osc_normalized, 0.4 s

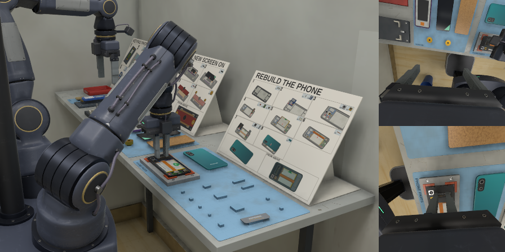R 425 113 35, 1 0 -100, 100 -6 1, 18. L 355 346 241, 0 0 -100, 0 -100 0, 110. Base. Camera -146 -949 515, 51 80 -31, 85 -53 0

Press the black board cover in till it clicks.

[0.001, 0.002, -0.027, 0.000, 0.000, 0.000, 0.68, 0.000, 0.000, 0.000, 0.000, 0.000, 0.000, -1.00, 0.000, 0.000, 0.000]
